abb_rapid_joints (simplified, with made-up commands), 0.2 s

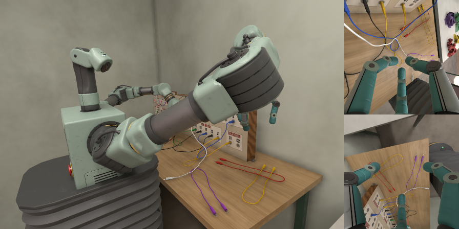R joints 138 51 -111 95 164 -132 -49, 448 -336 1150, 5 -5 -100, -74 67 -7, 96, tips 0 -56 147, 48 28 146, -48 28 146. L joints 106 54 -97 100 -79 67 -49, 540 170 1028, 21 -62 -75, 25 -71 66, 19, tips 0 17 147, 15 -8 146, -15 -9 147. Torso joints 300. Base. Camera -65 -705 1330, 49 84 -24, 85 -52 -6
T_ROB_R: MoveAbsJ [137.5,51.1,-111.0,94.7,164.3,-131.7,-48.8], v10, fine, tool0;
T_ROB_R: g_MoveTo 95.5;
T_ROB_R: Set_thumb [0.0,-55.9,146.5];
T_ROB_R: Set_index [48.5,28.0,146.5];
T_ROB_R: Set_middle [-47.9,27.8,146.2];
T_ROB_L: MoveAbsJ [105.7,54.1,-97.5,100.0,-78.6,66.8,-49.0], v10, fine, tool0;
T_ROB_L: g_MoveTo 18.7;
T_ROB_L: Set_thumb [0.0,17.4,146.7];
T_ROB_L: Set_index [14.6,-8.4,146.5];
T_ROB_L: Set_middle [-15.4,-8.7,146.7];
Set_torso [300.2];
Set_base [0.0,0.0,0.0];

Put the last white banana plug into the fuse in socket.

T_ROB_R: g_MoveTo 95.7;
T_ROB_R: Set_thumb [0.0,-56.5,146.3];
T_ROB_R: Set_index [48.6,27.9,146.4];
T_ROB_R: Set_middle [-48.3,28.4,146.3];
T_ROB_L: MoveAbsJ [103.6,51.5,-96.5,98.7,-74.6,72.1,-62.9], v150, fine, tool0;
T_ROB_L: g_MoveTo 18.8;
T_ROB_L: Set_thumb [0.0,17.0,146.7];
T_ROB_L: Set_index [15.5,-8.8,147.3];
T_ROB_L: Set_middle [-15.2,-8.5,146.6];
Set_base [0.2,0.0,0.0];
